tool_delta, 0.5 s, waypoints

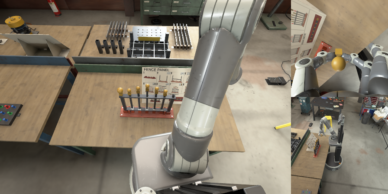R 345 732 398, -13 99 -5, 48 2 -88, 13, tips 0 -22 157, 30 95 176, 0 15 160, -30 103 173. Base. Head -10 58. Camera 957, 0 85 53, 100 0 0

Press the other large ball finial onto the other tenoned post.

R400412447506491543487t500514492i500500500m500476485r500505497 B500500500
